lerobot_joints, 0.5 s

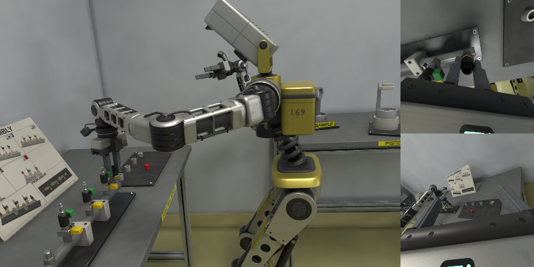R joints 13 41 51 134 -79 82 13, 352 -305 348, 77 63 -7, 58 -74 -34, 110. L joints 82 48 -74 81 -97 99 13, 516 300 100, 0 0 -100, -30 -95 0, 25. Torso joints 386. Base. Camera -29 1153 472, 26 -93 -27, -96 -25 -7
{"right_j1.pos": 12.9, "right_j2.pos": 41.1, "right_j3.pos": 50.6, "right_j4.pos": 133.8, "right_j5.pos": -79.2, "right_j6.pos": 81.6, "right_j7.pos": 12.6, "right_grip.pos": 100, "left_j1.pos": 81.8, "left_j2.pos": 48.1, "left_j3.pos": -74.0, "left_j4.pos": 80.5, "left_j5.pos": -97.0, "left_j6.pos": 98.6, "left_j7.pos": 13.5, "left_grip.pos": 23, "t1.pos": 386.4, "forward.pos": 0.0, "left.pos": 0.0, "turn_left.pos": 0.0}

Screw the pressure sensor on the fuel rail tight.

{"right_j1.pos": 12.9, "right_j2.pos": 41.1, "right_j3.pos": 50.7, "right_j4.pos": 133.9, "right_j5.pos": -79.1, "right_j6.pos": 81.6, "right_j7.pos": 12.7, "right_grip.pos": 100, "left_j1.pos": 82.6, "left_j2.pos": 48.5, "left_j3.pos": -75.4, "left_j4.pos": 81.1, "left_j5.pos": -96.7, "left_j6.pos": 98.1, "left_j7.pos": -49.0, "left_grip.pos": 0, "t1.pos": 386.4, "forward.pos": 0.2, "left.pos": 0.0, "turn_left.pos": 0.0}
